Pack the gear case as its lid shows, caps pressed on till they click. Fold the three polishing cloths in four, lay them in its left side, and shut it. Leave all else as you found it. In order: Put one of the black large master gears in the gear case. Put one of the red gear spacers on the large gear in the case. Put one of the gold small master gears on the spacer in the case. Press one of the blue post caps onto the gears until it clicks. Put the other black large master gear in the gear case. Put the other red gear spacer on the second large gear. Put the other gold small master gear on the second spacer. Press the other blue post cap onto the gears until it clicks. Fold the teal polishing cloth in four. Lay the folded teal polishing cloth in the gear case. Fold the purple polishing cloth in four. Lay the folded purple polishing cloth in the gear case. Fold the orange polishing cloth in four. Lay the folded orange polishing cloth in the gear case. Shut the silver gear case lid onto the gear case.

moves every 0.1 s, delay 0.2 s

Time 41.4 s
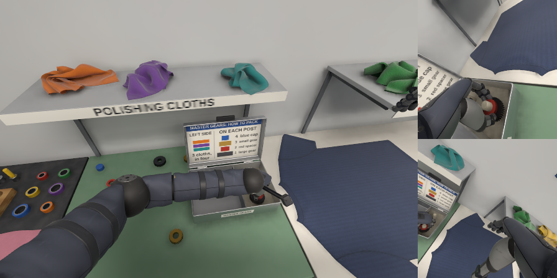C543 R613554326500600500499500600096t515488623i521606624m504606625r487607622l472604602e643549241 L551653344500600500442500418030t514477624i524432625m507430625r490458556l478458551e458593306 E500543

Lt500503500i500496500m500497500
Lt501507500i500491500m500493500r500501502l500501501
Lm500492500r500503503l500502504
Lm500496500r500501506l500501503
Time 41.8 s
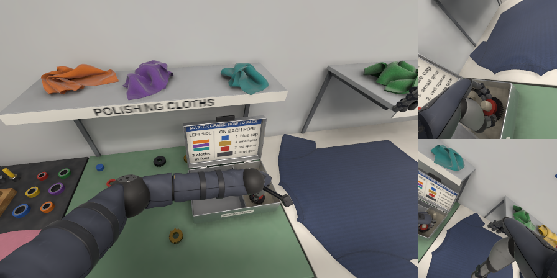C543 R613554326500600500499500600096t515488623i521606624m504606625r487607622l472604602e643549241 L551653343500600500442500418036t514479624i524430625m507427625r490458556l478458551e458593306 E500543

Lr500500504l501501505
Lr500501503
Lr500500502l501501504
Lr500500502l500500502
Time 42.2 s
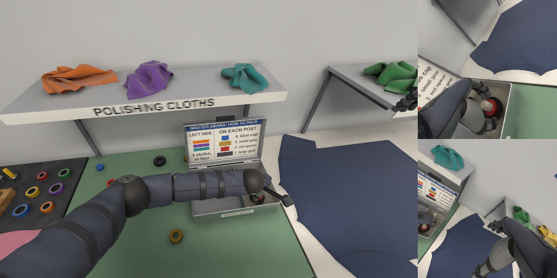C543 R613554326500600500499500600096t515488623i521606624m504606625r487607622l472604602e643549241 L551653343500600500442500418050t515485624i524422625m507420626r490460561l478460554e458593306 E500543

Lr500500502l500500502
Lr500500502
hold
L500496500t500505500i499494500m500495500
L500488501
L500480501
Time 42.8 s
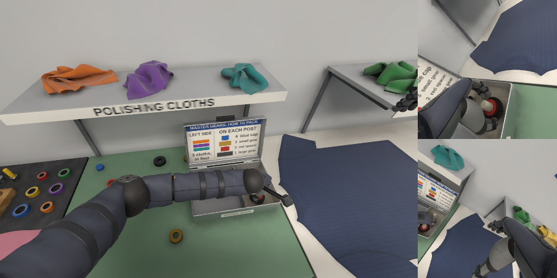C543 R613554326500600500499500600096t515488623i521606624m504606625r487607622l472604602e643549241 L551653343500600500442500418050t515486624i524421625m507421626r490460565l478461559e458593306 E500543

L500476500i500499500e498487507
L494476499
L484478496
L472483494
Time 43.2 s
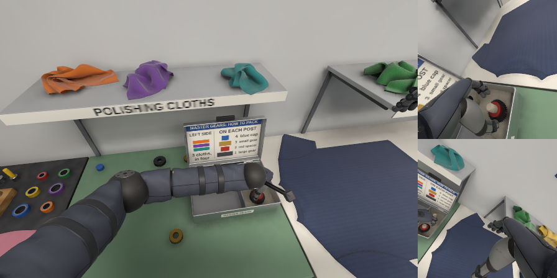C543 R613555326500600500499500600096t515488623i521606624m504606625r487607622l472604602e643549242 L551645344500600500442500418060t514490624i523416625m507416625r490460565l478461560e457590308 E500543

L461489490
L454495488e455498499
L454499486e454497496
L455500485
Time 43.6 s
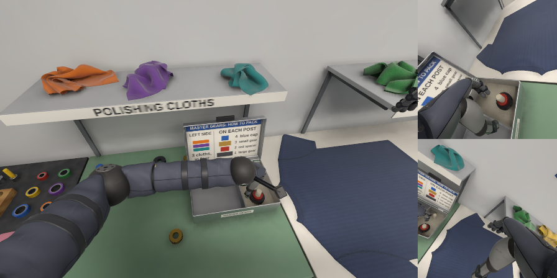C543 R613555326500600500499500600096t515488623i521606624m504606625r487607622l472604602e643550242 L542638341500600500442500418060t515491624i523416626m507416625r490460565l478461560e444588309 E500543

L455501484
L455502483
L456502482
L457502482e459495482
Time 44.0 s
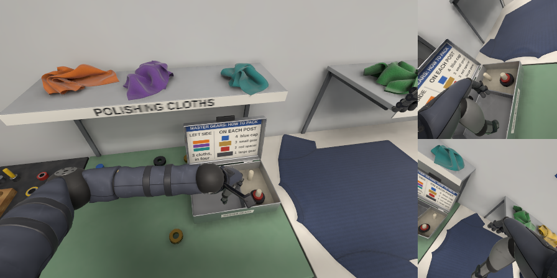C543 R613555326500600500499500600096t515488623i521606624m504606625r487607622l472604602e643550242 L520637334501600500442501418060t515491624i523416626m507416625r490460565l478461560e424587305 E500543

L458502481e460493480
L460503481e462493477
L463505480e465493476
L466508480e469496474
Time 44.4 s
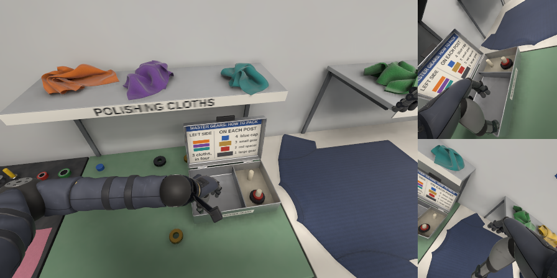C543 R613554326500600500499500600096t515488623i521606624m504606625r487607622l472604602e643549242 L501638326500600500442501418060t515491624i523416626m507416625r490460565l478461560e406586297 E500543

L470512479e473499473
L474515480e477499475
L478517483
L483517486
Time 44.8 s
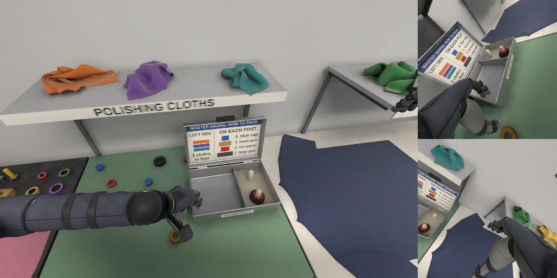C543 R613555326500600500499500600096t515488623i521606624m504606625r487607622l472604602e643550242 L486642317500600500442500418060t515491624i523416626m507416625r490460565l478461560e391584285 E500543

L488516490
L491516493
L494516495
L495514497
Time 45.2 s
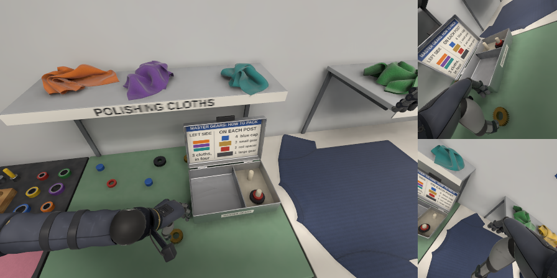C543 R613555326500600500499500600096t515488623i521606624m504606625r487607622l472604602e643550242 L478649311500600500442500418060t515491624i523416626m507416625r490460565l478461560e385585277 E500543

L497512498
L498508499
hold
L500501500
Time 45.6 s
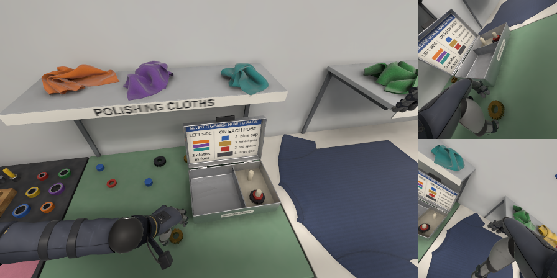C543 R613555326500600500499500600096t515488623i521606624m504606625r487607622l472604602e643550242 L476655309500600500442500419060t515491624i523416626m507416625r490460565l478461560e384586274 E500543

hold
hold
L500504500
L500508501
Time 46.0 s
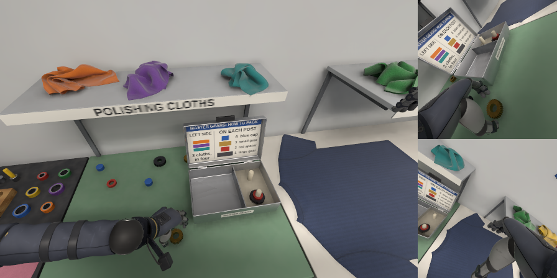C543 R613555326500600500499500600096t515488623i521606624m504606625r487607622l472604602e643550242 L476656309500600500442500419060t515491624i523416626m507416625r490460565l478461560e384587273 E500543

L500510500
L500511500
L500510500
L500507500
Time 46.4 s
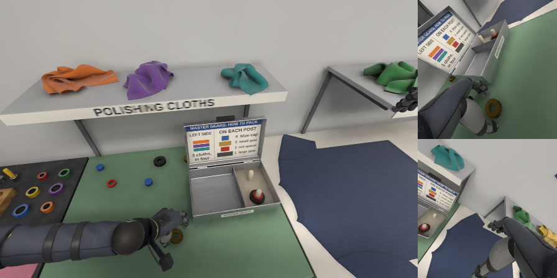C543 R613555326500600500499500600096t515488623i521606624m504606625r487607622l472604602e643550242 L476659309500600500442500419060t515491624i523416626m507416625r490460565l478461560e385588273 E500543

L500504500
L500501500
hold
hold
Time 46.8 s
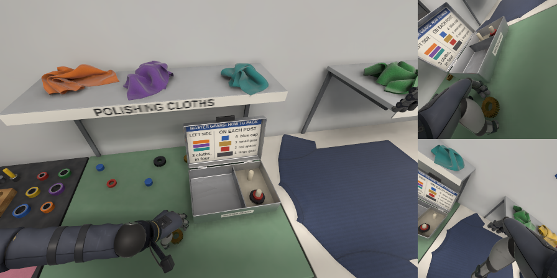C543 R613555326500600500499500600096t515488623i521606624m504606625r487607622l472604602e643550242 L476662309500600500442500418060t515491624i523416626m507416625r490460565l478461560e386590273 E500543

Lt500494500i500505500m500505500
hold
Li500505500m500505500
Lt500496500i500505500m500505500
Lt500496500i500505500m500505500
Li500505500m500506500
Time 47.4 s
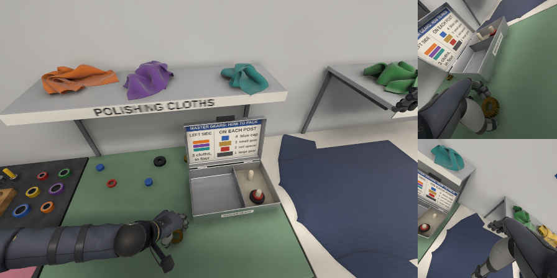C543 R613555326500600500499500600096t515488623i521606624m504606625r487607622l472604602e643550242 L476662309500600500442500418050t515485624i523421626m507421626r490460565l478461560e386590273 E500543

Lt500496500i500505500m500501500
Lt500501500i500506500
Lt501494499i500502499m500504498
Lt501487498i499505499m499507498r500499498l501500497
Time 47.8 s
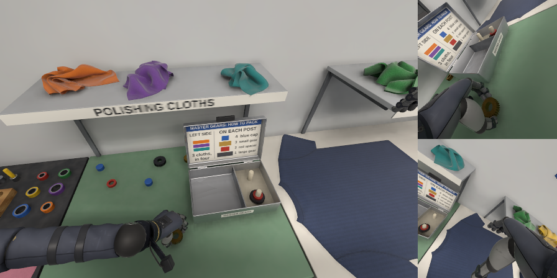C543 R613555326500600500499500600096t515488623i521606624m504606625r487607622l472604602e643550242 L476662309500600500442500418043t515483624i524426626m507425626r490460565l478461560e386590273 E500543

Lt502481496i499507498m499509497r500500497
Lt501482497m500508498r500500497
Li499509498m500509498r500500497l501500497
Lr500500497
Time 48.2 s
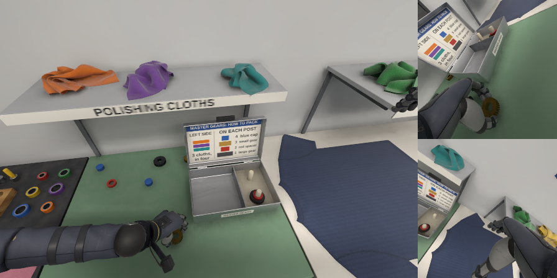C543 R613555326500600500499500600096t515488623i521606624m504606625r487607622l472604602e643550242 L476662309500600500442500418040t515481624i523427625m506426625r490460564l479461557e386590273 E500543

hold
Lr500499497l500500498
hold
L500496500
L499489500r500499498l500499498
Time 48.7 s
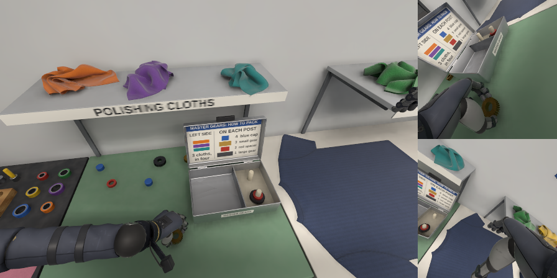C543 R613555326500600500499500600096t515488623i521606624m504606625r487607622l472604602e643550242 L476662309500600500442500418040t515481624i524427625m506426625r490460560l479461554e386590273 E500543

L499481500e496489504
L500475501
L503470505r499499499l500499499
L509467511
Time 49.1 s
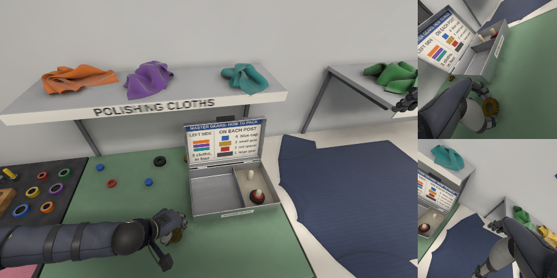C543 R613555326500600500499500600096t515488623i521606624m504606625r487607622l472604602e643549242 L476659309500600500442500418040t515481624i524427625m506426625r490459557l479460552e385587273 E500543

L515468517
L521475520
L528481522e524499530
L534485523e531501533
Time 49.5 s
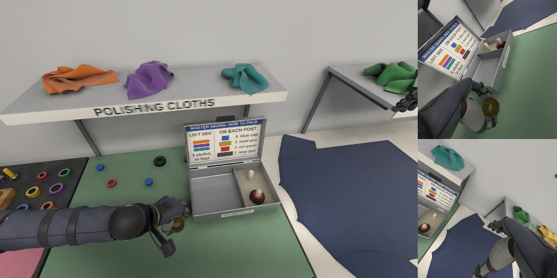C543 R613554326500600500499500600096t515488623i521606624m504606625r487607622l472604602e644549242 L479645314500600500442500418040t515481624i523427625m506426625r490458556l478459551e386583279 E500543

L539487524e536502533
Re500499499 L542490523e540504531
L542494521t500482497r500499499l500499500e540504527
L542497518e541504523
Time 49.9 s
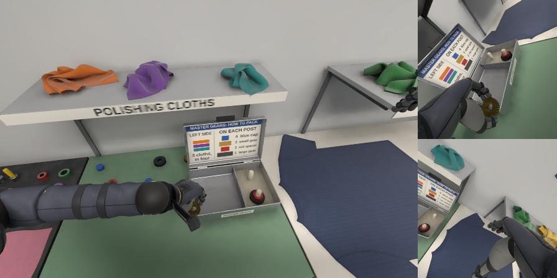C543 R613555326500600500499500600096t515488623i521606624m504606625r487607622l472604602e643550242 L493638324500600500442500419040t515481624i523427625m506426625r490458556l478459551e399583293 E500543

L542498517
L542499516
L541501515
L541501514
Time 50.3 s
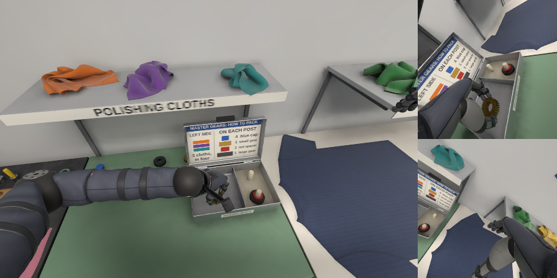C543 R613555326500600500499500600096t515488623i521606624m504606625r487607622l472604602e643550242 L512636332500600499442500418040t514481624i523427625m506426625r490457556l478458551e417585303 E500543

L539501512501500500500e539500509
L535501511e536498507
L531502509e532500504
L528502506e529501502
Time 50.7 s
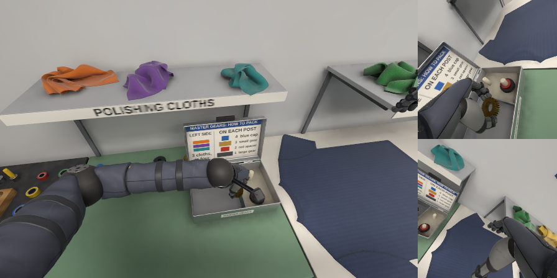C543 R613555326500600500499500600096t515488623i521606624m504606625r487607622l472604602e643550242 L528637338500600499442499419040t514481624i524427625m506426625r490457556l478458551e435587309 E500543

L524502504e525500501
L521504504
L518506503
L514507502
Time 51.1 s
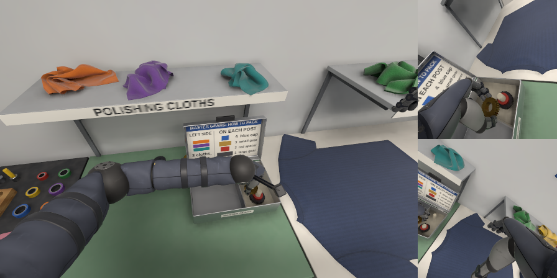C543 R613555326500600500499500600096t515488623i521606624m504606625r487607622l472604602e643549242 L543638342500600500442499418040t514481624i523427625m506426625r490457556l478458551e448586310 E500543

L511506502
L508505501
L505503500
hold
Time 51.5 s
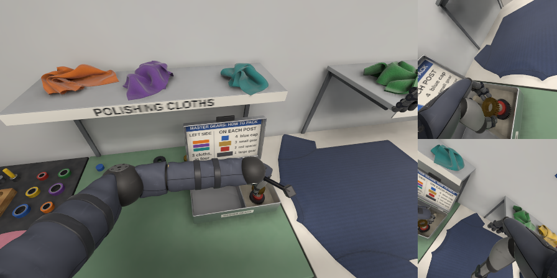C543 R613555326500600500499500600096t515488623i521606624m504606625r487607622l472604602e643549242 L549641343500600500442500418040t514481624i523427625m506426625r490457556l478458551e455587309 E500543

hold
hold
L500501500
L500504500
L500505500
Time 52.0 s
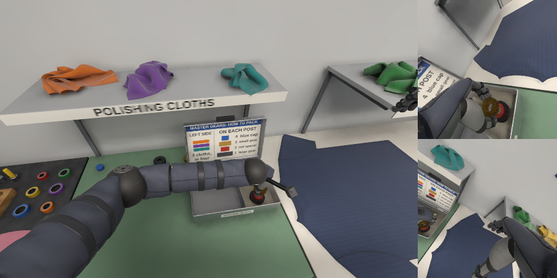C543 R613555326500600500499500600096t515488623i521606624m504606625r487607622l472604602e643549242 L551642344500600500442500418040t514481624i523427625m506426625r490457556l478458551e457588309 E500543

L500504500
L500504500
L500504500
L500504500
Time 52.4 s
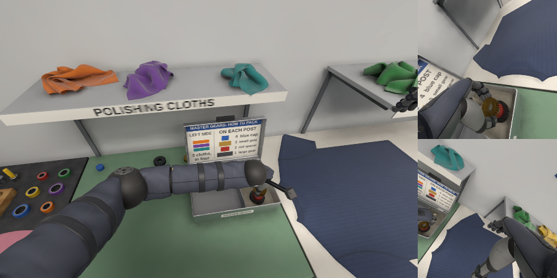C543 R613555326500600500499500600096t515488623i521606624m504606625r487607622l472604602e643549242 L551644344500600500442500418040t514481624i523427625m506426625r490457556l478458551e457589308 E500543

L500504499
L500502499
hold
hold
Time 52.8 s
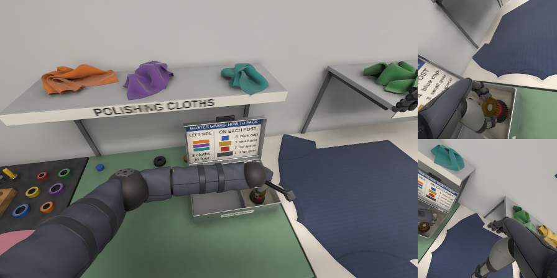C543 R613555326500600500499500600096t515488623i521606624m504606625r487607622l472604602e643549242 L551646344500600500442500418040t514481624i523427625m506426625r490457556l478458551e457590308 E500543

hold
hold
L500499499
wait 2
L500503499
L500506499
L500507499
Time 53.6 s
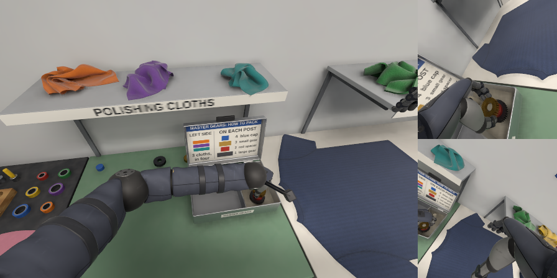C543 R613555326500600500499500600096t515488623i521606624m504606625r487607622l472604602e643549242 L551647344500600500442500418040t514481624i523427625m506426625r490457556l478458551e457590308 E500543

L500506499
L500503499
hold
Lt503483496m501509498
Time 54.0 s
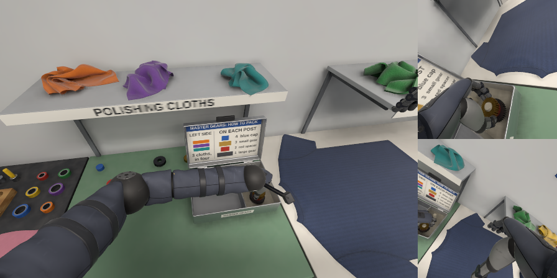C543 R613555326500600500499500600096t515488623i521606624m504606625r487607622l472604602e643549242 L551650344500600500442500418039t513481624i524427625m506426625r490457556l478458551e458591307 E500543

hold
L500500499t502487497i499506499m500507498
Lt500496500i500502500m499503500
Lt500501500i500499500m499499500
Lt500502500i500498500m500498500
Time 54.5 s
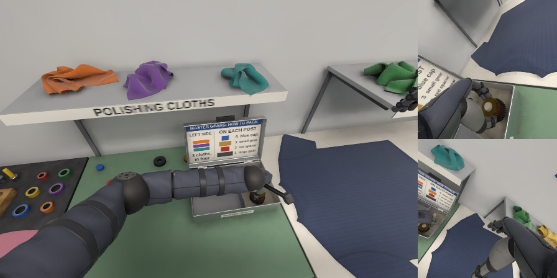C543 R613555326500600500499500600096t515488623i521606624m504606625r487607622l472604602e643549242 L551650344500600500442500418040t514481624i524427625m507425626r490457556l478458551e458592307 E500543

Lt500503500i500497500m500497500
Lt500504500i500496500m500496500
Lt501507500i500492500m500493499r500502504l501502503
Lm500495499r500501504l501503504
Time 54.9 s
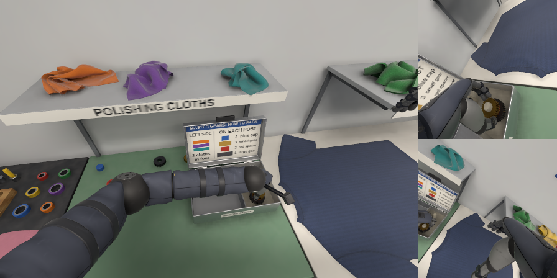C543 R613555326500600500499500600096t515488623i521606624m504606625r487607622l472604602e643549242 L551650343500600500442500418045t513483624i524425625m506423626r490457556l478458551e458592307 E500543

Lr500502507l500501503
Lt501501500l500500502
Lr500500504l500500502
Lr500500502
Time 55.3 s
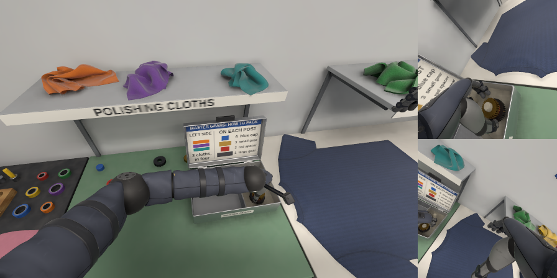C543 R613555326500600500499500600096t515488623i521606624m504606625r487607622l472604602e643549242 L551650343500600500442500418058t514490624i524417625m506417625r490459560l478460554e458592307 E500543

Lr500500502l500500502
Lr500500502
Lr500500502l501500502
L500498500t500496500i500504500m501504500l501501503
L500492500t500495500i500502500m500502500l501501502
L500484500t500497500i500503500m500502500
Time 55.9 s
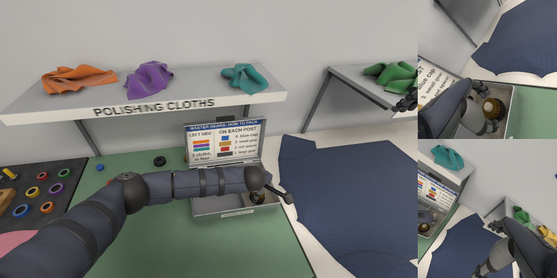C543 R613555326500600500499500600096t515488623i521606624m504606625r487607622l472604602e643550242 L551650343500600500442500418058t515490624i524417625m506417625r490459565l478460557e458592307 E500543

L499480500t500495500i500502500m500502500r500500499e497489506
L496479499t501489499i500506499m500506499r500500497l500500498e494488507
L484480498500499500500t500498500i500501500m500501500r500500499l501500500e483491506
L470483496500498500500t500504500i500499500r500500501l500500501e470494505
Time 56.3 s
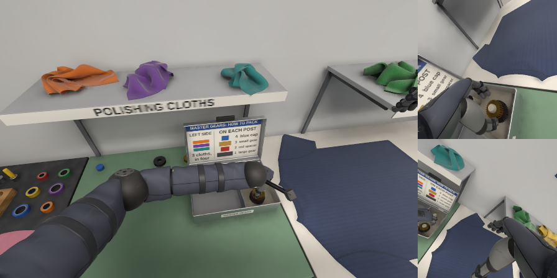C543 R613555326500600500499500600096t515488623i521606624m504606625r487607622l472604602e643550242 L551645344500600500442500418052t515486624i524420625m506419625r490460566l479461560e457589308 E500543

L460489495500497500500l500500501
L455495495499497500500
L454499495499496500500t500501500
L454501496499496500500
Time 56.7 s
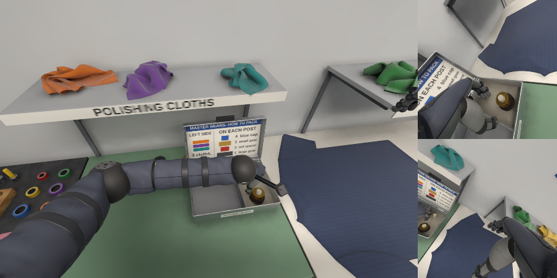C543 R613555326500600500499500600096t515488623i521606624m504606625r487607622l472604602e643549242 L540637342500600501444501417049t515485624i524421625m506421625r490460566l479461560e445586310 E500543

L454501497500496500500e458497491
L453501498500495501500e458494490
L452501499499495501500
L452501499499496500500
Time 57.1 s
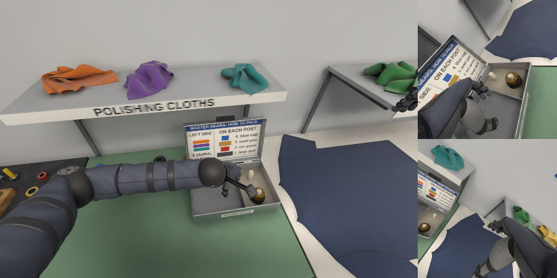C543 R613555326500600500499500600096t515488623i521606624m504606625r487607622l472604602e643550242 L519637340501600501450501414050t515486624i524421625m506421625r490460566l478461560e426587306 E500543

L453500499500496500500
L454501500500495500500
L455501502499495500500e465488481
L456501503499496501500
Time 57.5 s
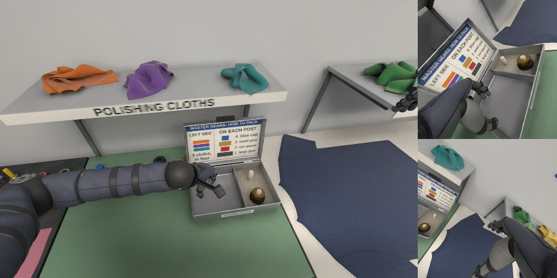C543 R613555326500600500499500600096t515488623i521606624m504606625r487607622l472604602e643549242 L498637339500600500456501410050t515486624i524421625m506421625r490460566l478461560e408585299 E500543

L457502505500495501500
L457504507500495500500
L457506510500495500500
L457509514500494500500
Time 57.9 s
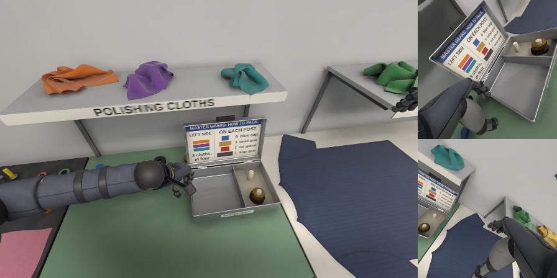C543 R613555326500600500499500600096t515488623i521606624m504606625r487607622l472604602e643550242 L479637340500600500463500407050t515486624i524421625m506421625r490460566l478461560e394580290 E500543

L459511517500494500500
L462513519500495500500e489493489
L467514519500495500500
L471513518500495500500
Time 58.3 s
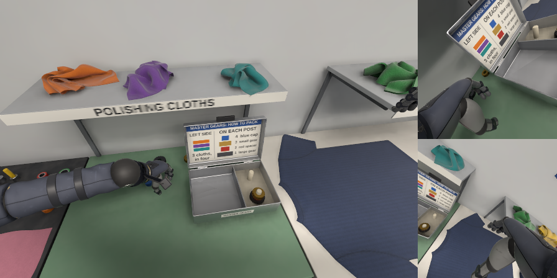C543 R613555326500600500499500600096t515488623i521606624m504606625r487607622l472604602e643550242 L460641346500600500470500404050t515486624i524421625m506421625r490460566l478461560e385578281 E500543

L475512517500496500500
L480512516500496500500
L485512514
L488512513500498500500
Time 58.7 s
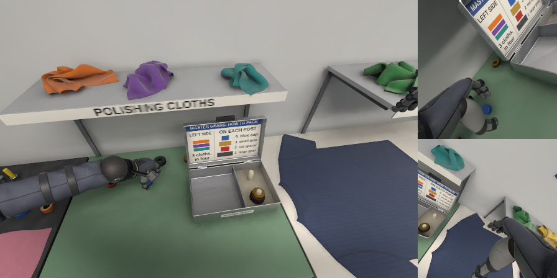C543 R613554326500600500499500600096t515488623i521606624m504606625r487607622l472604602e643549242 L447647354500600500477500403050t515486624i524421625m506421625r490460566l478461560e383576278 E500543

L490512512500498501500
L492511511501498501500
L494509508
L496506506500499500500
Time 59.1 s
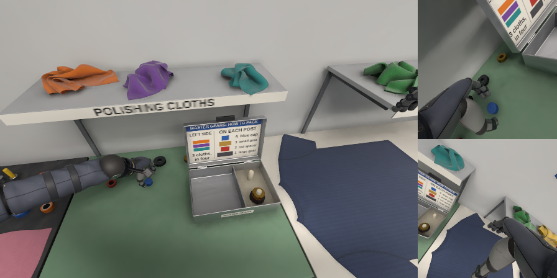C543 R613554326500600500499500600096t515488623i521606624m504606625r487607622l472604602e643549242 L441652360500600499481499402050t515486624i524421625m506421625r490460566l478461560e384578280 E500543

L497503503
L499501501
hold
hold
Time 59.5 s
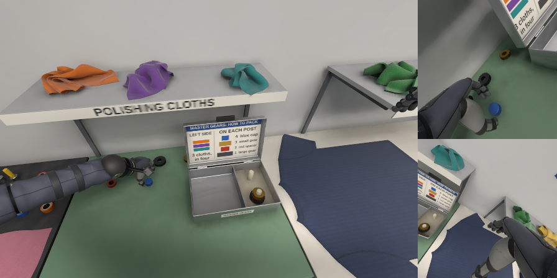C543 R613554326500600500499500600096t515488623i521606624m504606625r487607622l472604602e643549242 L439655362500600499482499402050t515486624i524421625m506421625r490460566l478461560e385579281 E500543

hold
hold
L500500501
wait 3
L500503500
